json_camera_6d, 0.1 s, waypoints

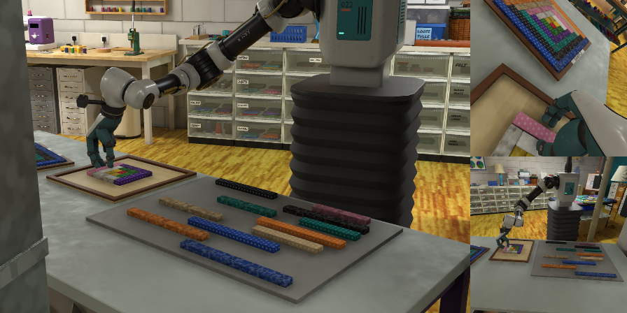R -346 18 1585, 18 98 11, -73 5 68, 26, tips 15 26 125, 24 68 126, 6 67 125, -10 41 60, -22 41 54. Base. Camera 1316, 0 -96 -27
{"arm": {"position": [-0.346, 0.018, 1.585], "rotation": [-0.659, 0.204, -0.724, -0.730, 0.054, 0.681], "gripper": 0.026, "thumb": [0.015, 0.026, 0.125], "index": [0.024, 0.068, 0.126], "middle": [0.006, 0.067, 0.125], "ring": [-0.010, 0.041, 0.060], "little": [-0.022, 0.041, 0.054]}, "base": [0.000, 0.000, 0.000]}

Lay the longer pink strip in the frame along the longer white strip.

{"arm": {"position": [-0.345, 0.007, 1.581], "rotation": [-0.661, 0.207, -0.721, -0.730, 0.046, 0.682], "gripper": 0.027, "thumb": [0.015, 0.026, 0.125], "index": [0.024, 0.068, 0.126], "middle": [0.006, 0.067, 0.125], "ring": [-0.010, 0.041, 0.063], "little": [-0.021, 0.038, 0.057]}, "base": [0.000, 0.000, 0.000]}
